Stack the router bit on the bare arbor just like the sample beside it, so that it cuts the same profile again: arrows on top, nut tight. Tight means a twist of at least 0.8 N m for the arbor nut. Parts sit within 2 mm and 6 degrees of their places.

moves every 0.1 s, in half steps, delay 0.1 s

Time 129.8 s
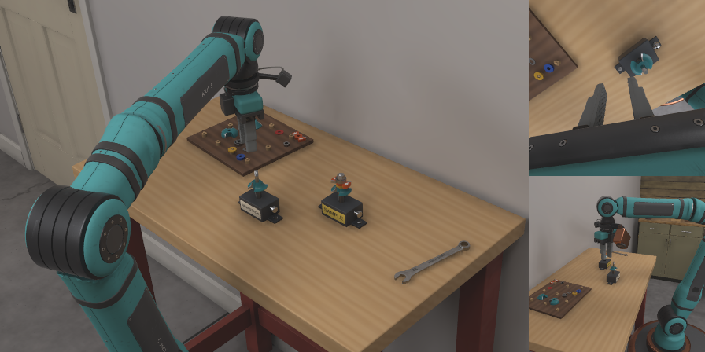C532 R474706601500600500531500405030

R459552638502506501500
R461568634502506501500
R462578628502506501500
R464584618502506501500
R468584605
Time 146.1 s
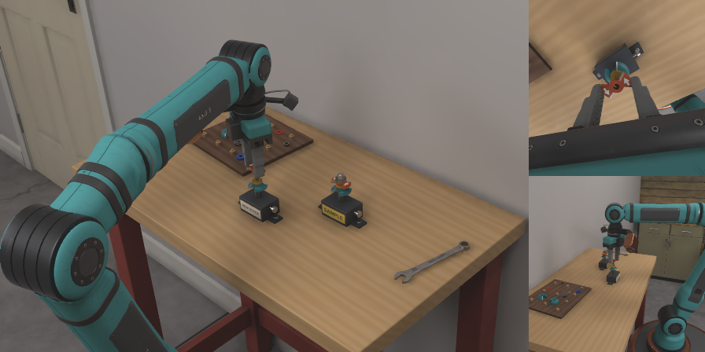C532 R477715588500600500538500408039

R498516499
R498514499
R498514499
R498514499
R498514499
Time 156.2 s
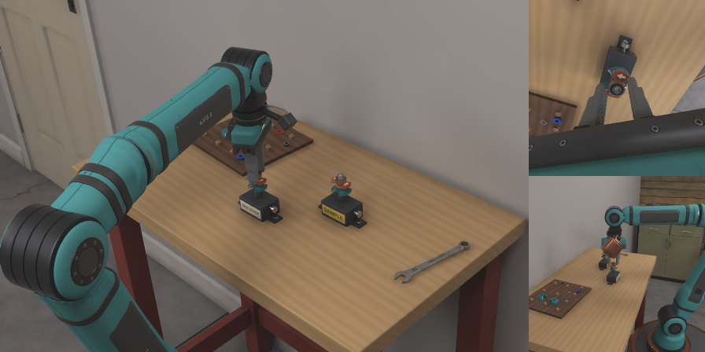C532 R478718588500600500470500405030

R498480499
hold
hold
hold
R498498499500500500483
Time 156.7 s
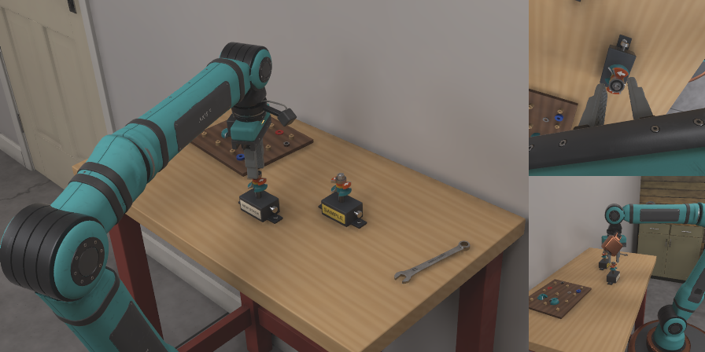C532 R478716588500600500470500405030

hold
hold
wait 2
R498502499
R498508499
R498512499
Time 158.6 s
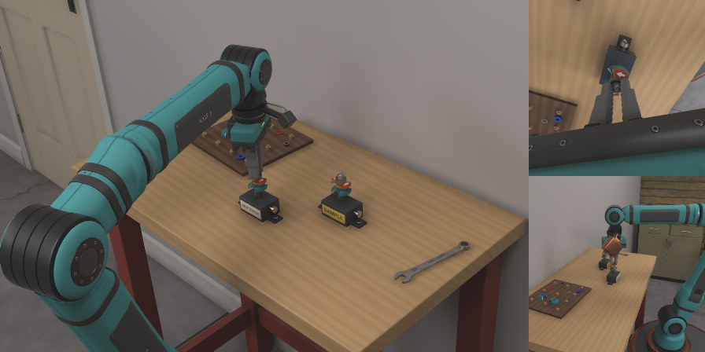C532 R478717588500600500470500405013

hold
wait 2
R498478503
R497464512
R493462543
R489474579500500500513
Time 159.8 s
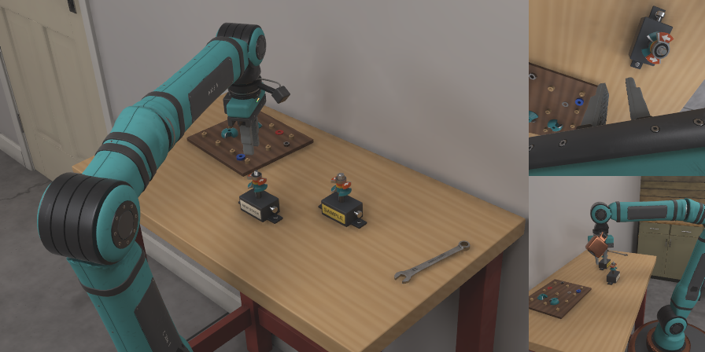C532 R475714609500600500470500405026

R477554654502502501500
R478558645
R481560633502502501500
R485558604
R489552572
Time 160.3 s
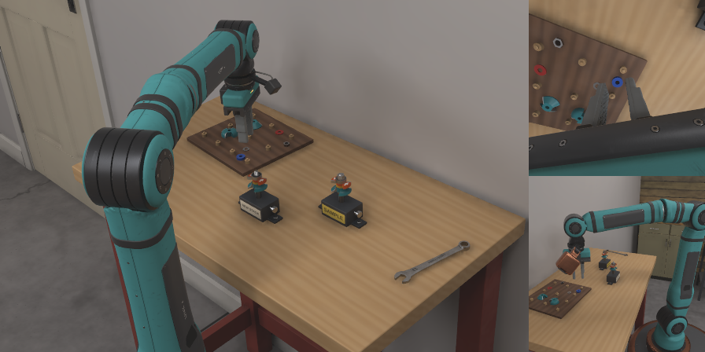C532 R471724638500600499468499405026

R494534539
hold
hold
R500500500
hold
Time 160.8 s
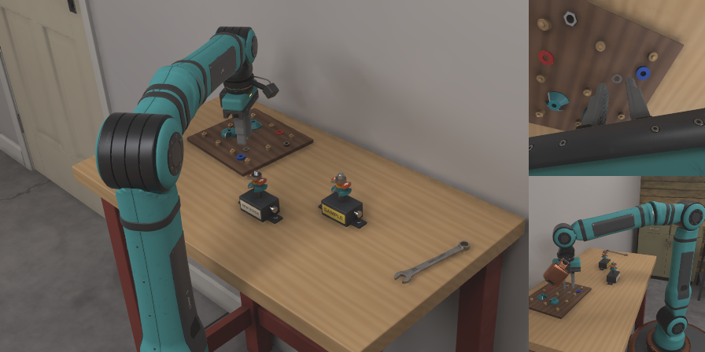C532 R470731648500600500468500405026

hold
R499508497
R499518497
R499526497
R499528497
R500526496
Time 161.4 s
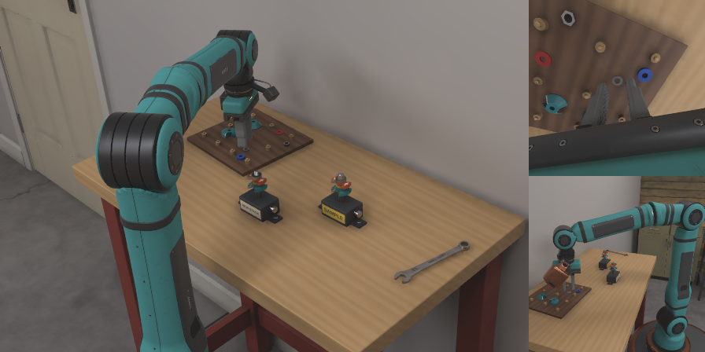C532 R470734648500600500468500405026

R500520496
hold
hold
hold
R499500497500500500475
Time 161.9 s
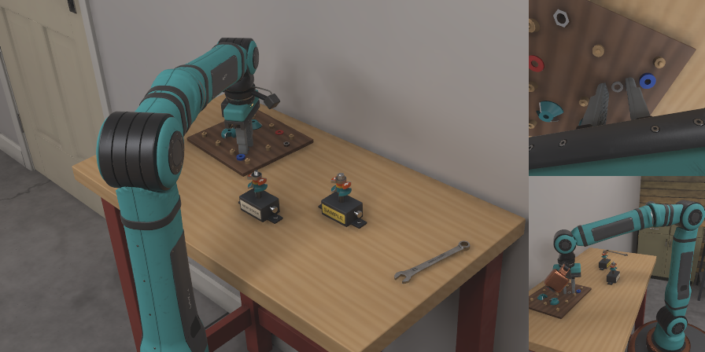C532 R470737648500600500468500405026

hold
hold
hold
hold
hold
R500474488
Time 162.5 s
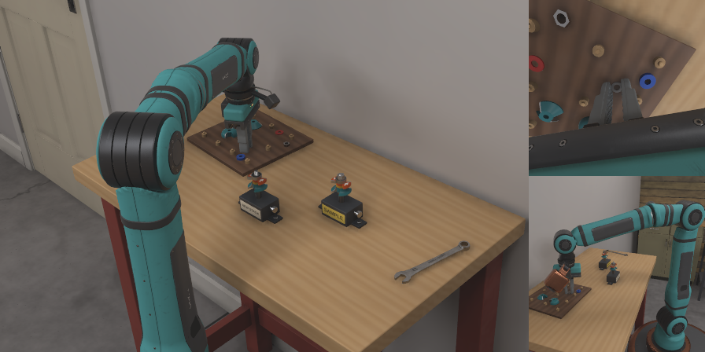C532 R470737648500600500468500405014

R501448472
R506424439500502500500
R510414407500504500500
R515418381
R516424365500506500500
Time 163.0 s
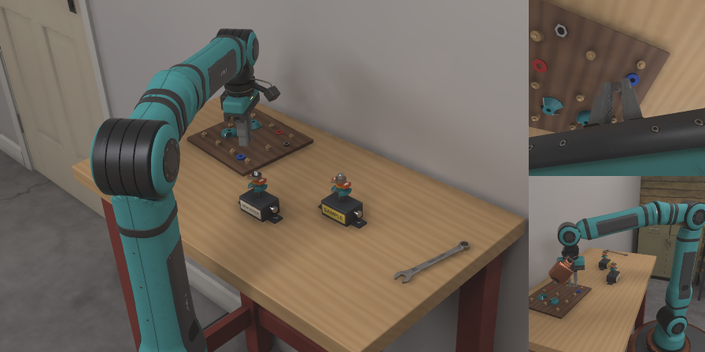C532 R471729641500600500467500405014

R517434356
R517444352498506499500
R520452348498506499500
R520458348498506499500
R518468354498506499500
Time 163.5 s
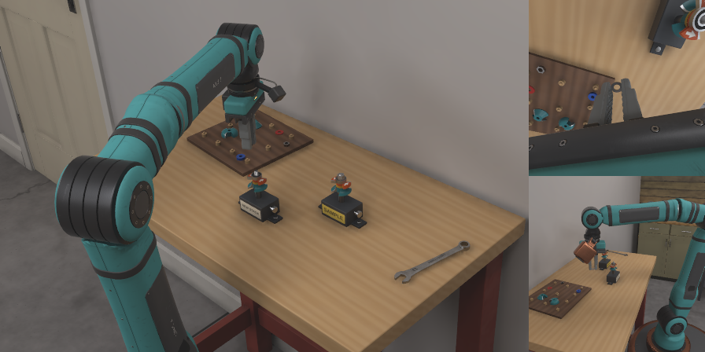C532 R474716614500600500464500407014

R515478367
R511496395
R508508424498502499500
hold
R501506479
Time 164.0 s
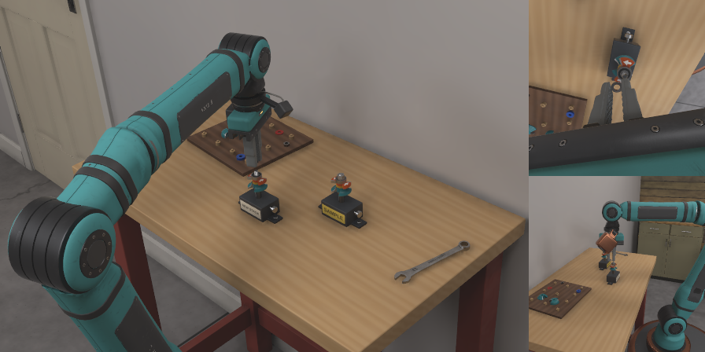C532 R478713590500600500462500408014

R500502493
hold
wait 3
R498500499
R499502497
R499506497
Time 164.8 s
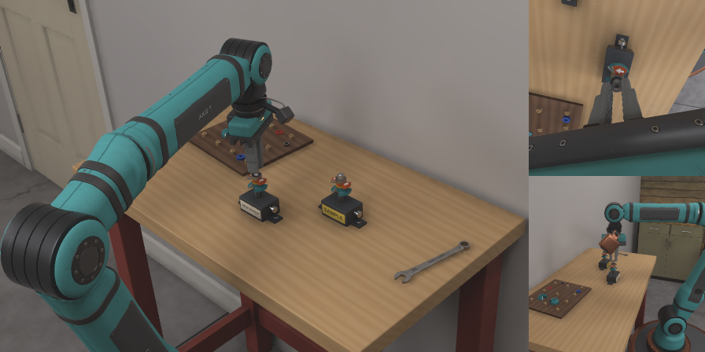C532 R478714588500600500461500408014

R499510497
R498512499
R498514499
R498512499
R498508499
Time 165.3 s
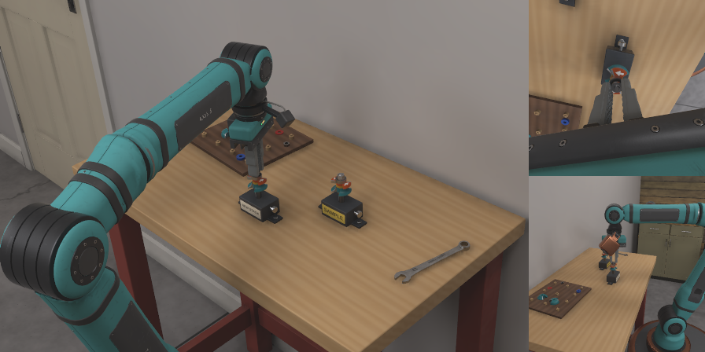C532 R478716587500600500461500408014

hold
hold
hold
R498498499500500500513
hold
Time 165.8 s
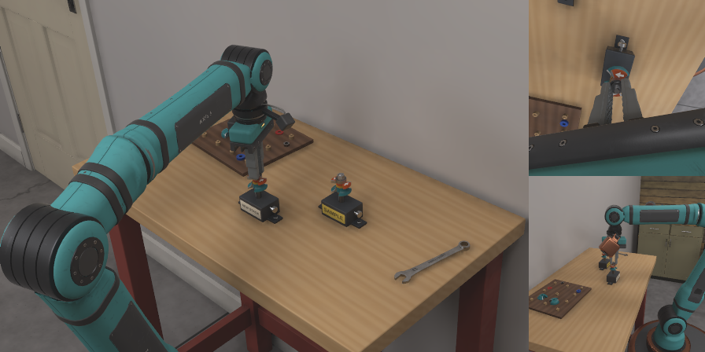C532 R478717587500600500461500408014

hold
hold
hold
R500484507
R502464518
R512454551502486501500
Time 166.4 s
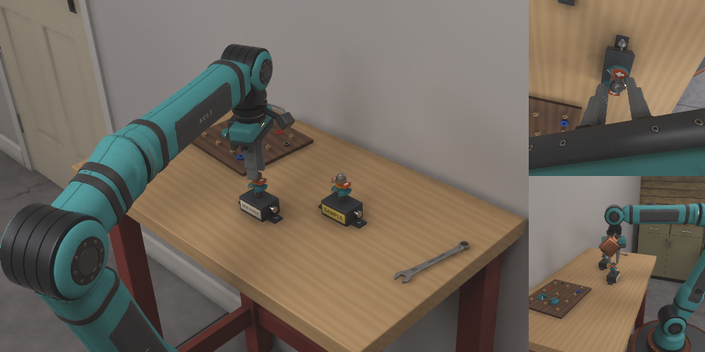C532 R478716588500600500461500408027

R523458589500468500496
R532474623500446500500
R537494645500432500500
R539512656500422500500
R540526659500418500500
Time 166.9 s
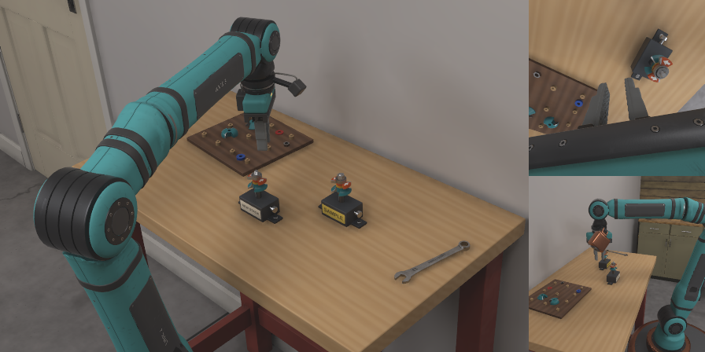C532 R483710607500600500488500401023

R539538656500416500500
R537548653502416501500
R536560643503420499500
R532572630503426499500
R524574599501440498500
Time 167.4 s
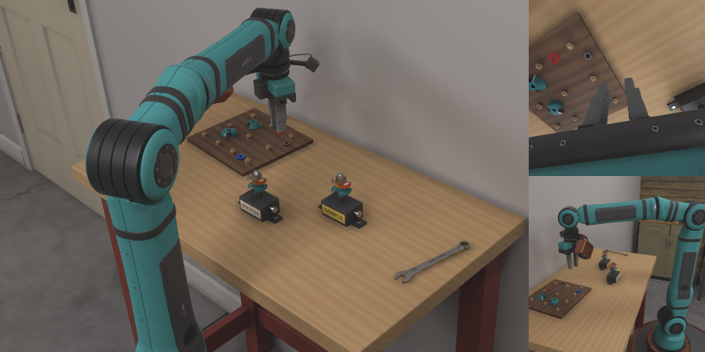C532 R491719638500600500543500410023

R517570566501460498500
R509552534500478500500
hold
hold
hold
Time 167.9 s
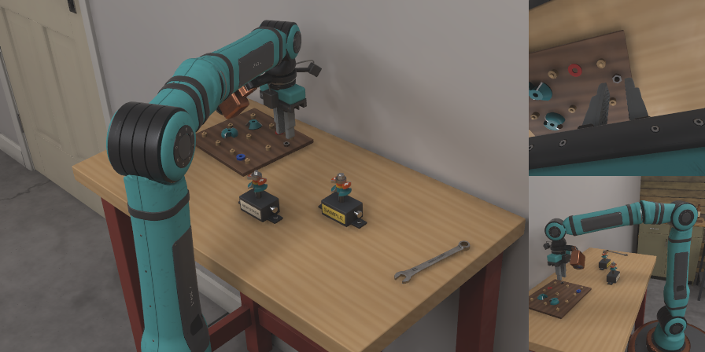C532 R494730649500600499562500422023

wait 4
R500496496
hold
hold
hold
R499508497
R498518496
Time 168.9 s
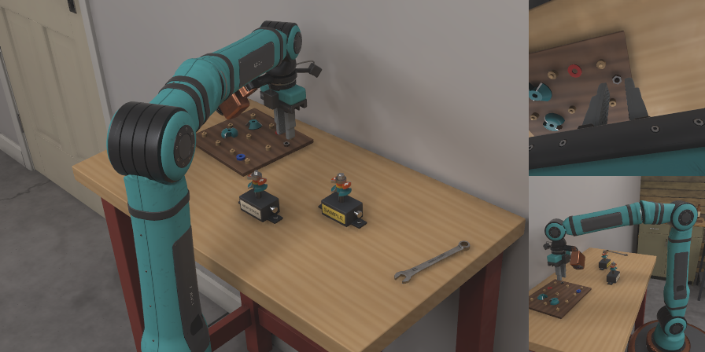C532 R494731649500600500562500422023

R498528496
R499528497
R499526497
R499520497
hold
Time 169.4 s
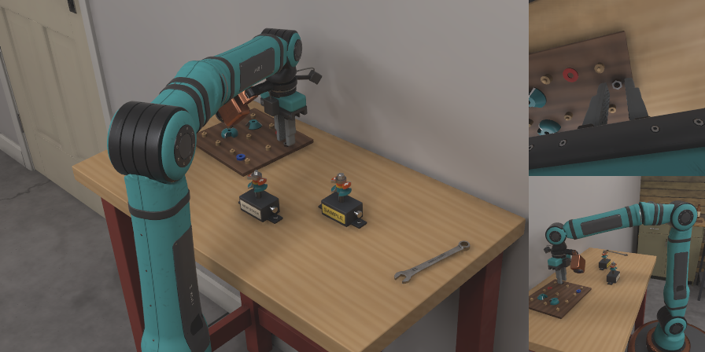C532 R494735649500600499562500422023

hold
hold
R499498497503500499477
hold
hold
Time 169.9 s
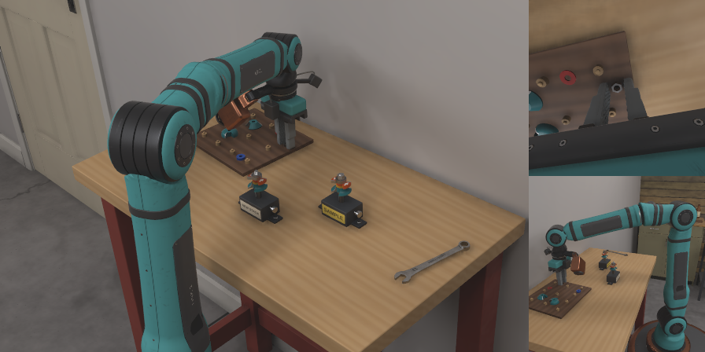C532 R494737649500600500562500422013

R499498497500500500500
hold
hold
R497472486
R493446470
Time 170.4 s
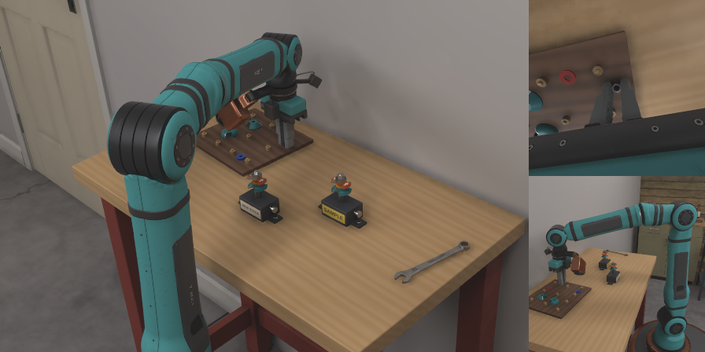C532 R494737649500600500562500422012

R484420437500498500500
R475412405500494500500
R470416378500492500500
R465426363500492500500
R461436353500492500500
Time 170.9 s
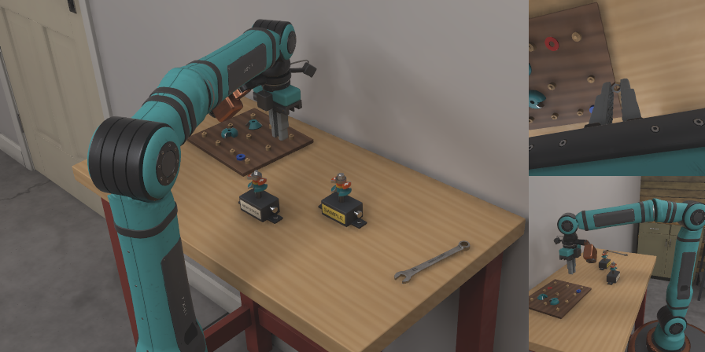C532 R490723634500600500565500424012

R461446351500492500500
R459452347498492499500
R460460348498492499500
R461468353497492501500
R464478365
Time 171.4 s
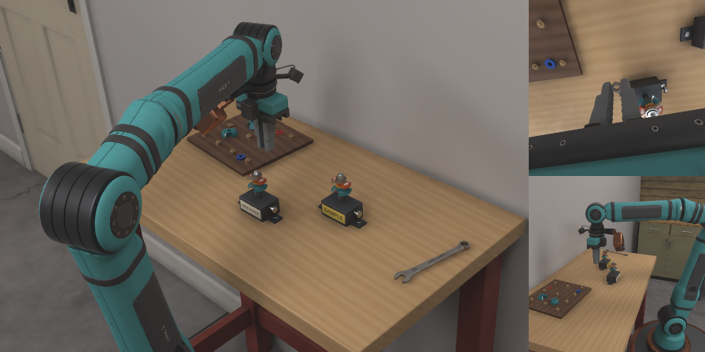C532 R483713605500600501569500427012

R471494393499496502500
R478508424500496500500
R488510456
R493508478
hold
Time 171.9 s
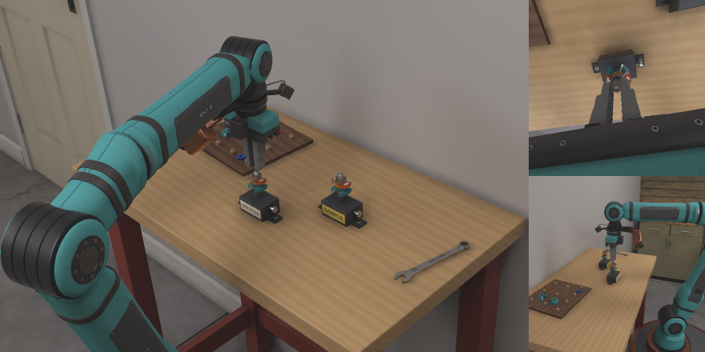C532 R478713588500600501571501430012

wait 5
R497498501
hold
hold
hold
hold
R500500500
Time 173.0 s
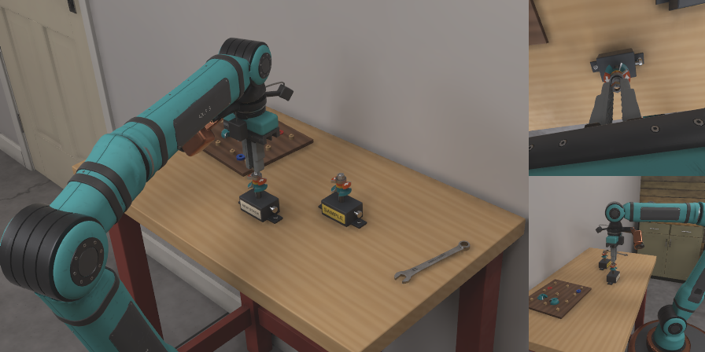C532 R478713588500600500571500430012

R500502500
R500506500
R498508499
hold
R498504499
R498498499
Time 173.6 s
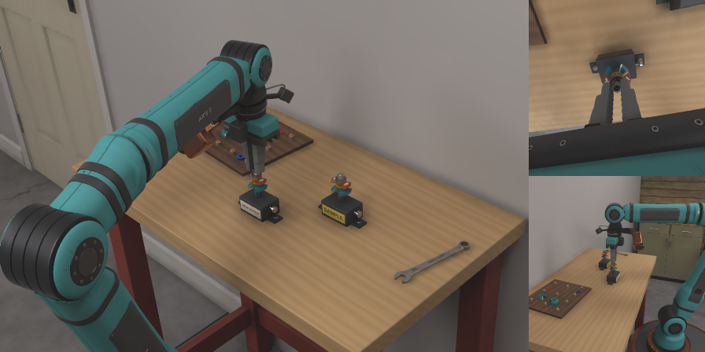C532 R478715588500600500571500430012

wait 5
R498498499500508500500
R500498500500546500500
R500498500500590500500
R500498500500626500500
R500498500500642500500
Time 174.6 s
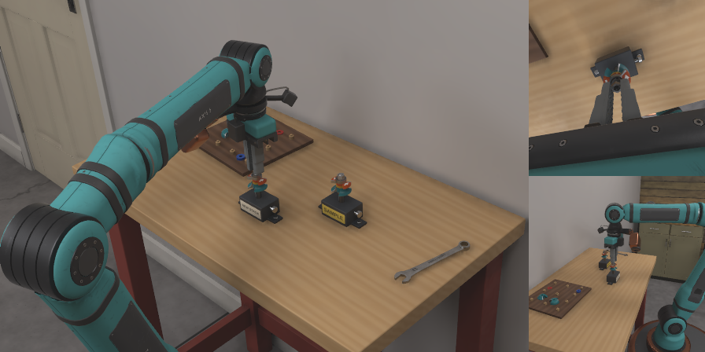C532 R478715588500600500549500413012

R500498500500650500500
R500498500500652500500
R500498500500652500500
R498498499500652500500
R498498499501652498500
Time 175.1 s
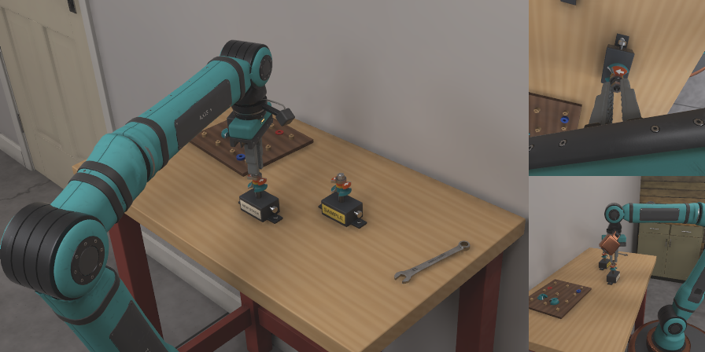C532 R478715588499600500453499412012

R498498499501652498500
R498498499501652498500
R498498499500650500500
R498498499500650500500
R498498499500650500500
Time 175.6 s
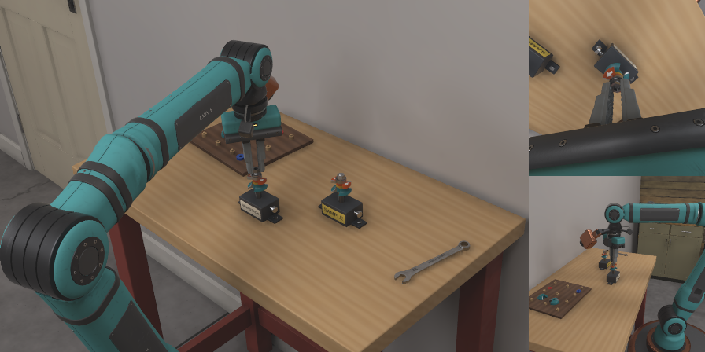C532 R478715588499600500400499494012

R498498499498652499500
R498498499498652499500
R498498499498652499500
R498498499500652500500
R498498499500652500500
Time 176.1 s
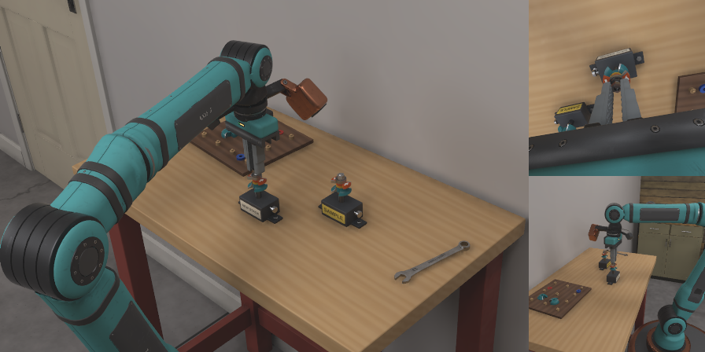C532 R478715588500600500443500582012

R498498499500652500500
R498498499500652500500
R498498499499652502500
R498498499499650502500
R497498501499650502500
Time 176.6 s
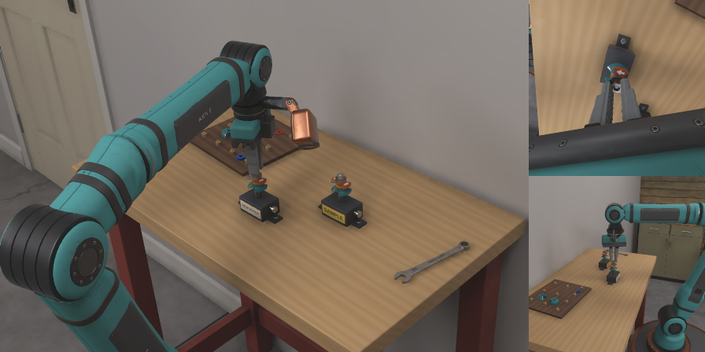C532 R478715588500600500541500591012

R497498501499652502500
R497498501500652500500
R497498501500652500500
R497498501500644500500
R497498501501606503500
